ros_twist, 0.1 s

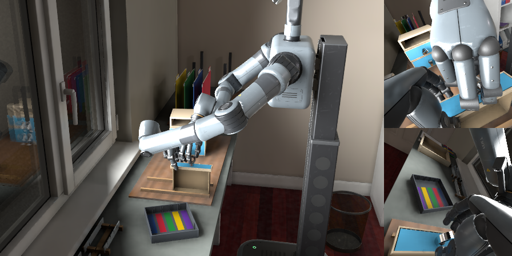R 405 247 165, 0 1 -100, 44 90 1, 41, tips 17 19 124, 26 75 124, 6 77 125, -13 40 66. L 467 247 130, -34 0 -94, 1 100 -1, 35, tips 17 -21 123, 26 -73 124, 6 -72 124, -14 -43 57. Base. Camera 99 1905 967, 17 -91 -37, -98 -18 1

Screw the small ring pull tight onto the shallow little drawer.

right_twist: {linear: {x: -0.003, y: -0.004, z: 0.000}, angular: {x: 0.00, y: 0.00, z: 0.93}}
right_gripper: {position: 0.040}
right_thumb: {thumb_x: 0.000, thumb_y: 0.016, thumb_z: 0.000}
right_index: {index_x: 0.000, index_y: 0.000, index_z: 0.000}
right_middle: {middle_x: 0.000, middle_y: 0.000, middle_z: 0.000}
right_ring: {ring_x: 0.000, ring_y: 0.000, ring_z: 0.000}
left_twist: {linear: {x: 0.000, y: 0.000, z: 0.000}, angular: {x: 0.00, y: 0.00, z: 0.00}}
left_gripper: {position: 0.020}
left_thumb: {thumb_x: 0.000, thumb_y: 0.000, thumb_z: 0.000}
left_index: {index_x: 0.000, index_y: 0.000, index_z: 0.000}
left_middle: {middle_x: 0.000, middle_y: 0.000, middle_z: 0.000}
left_ring: {ring_x: 0.000, ring_y: 0.000, ring_z: 0.000}
cmd_vel: {linear: {x: 0.000, y: 0.000}, angular: {z: 0.00}}
